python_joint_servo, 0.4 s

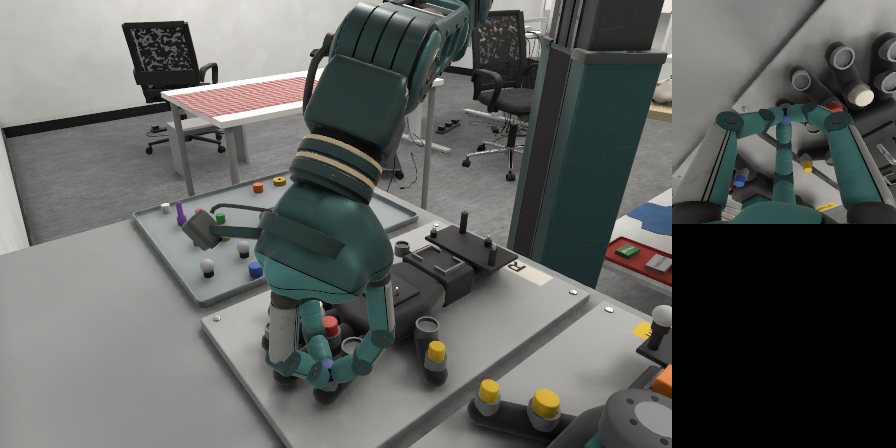R joints -75 47 40 -15 -49 -157, 258 574 54, 1 2 -100, -53 -84 -2, 6, tips 0 -10 150, 11 6 151, -10 6 151. Torso joints 718. Base. Camera 211 845 332, 12 -88 -47, -99 -12 -3
arm.servo_j([-1.304, 0.825, 0.700, -0.258, -0.848, -2.741])
arm.gripper.move(0.006)
arm.move_thumb(0.000, -0.010, 0.150)
arm.move_index(0.011, 0.006, 0.151)
arm.move_middle(-0.010, 0.006, 0.151)
torso.move(0.718)
base.move(0.000, 0.000, 0.000)

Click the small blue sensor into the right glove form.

arm.servo_j([-1.303, 0.817, 0.718, -0.249, -0.877, -2.750])
arm.gripper.move(0.053)
arm.move_thumb(0.001, 0.027, 0.119)
arm.move_index(-0.033, -0.020, 0.098)
arm.move_middle(0.034, -0.019, 0.099)
torso.move(0.716)
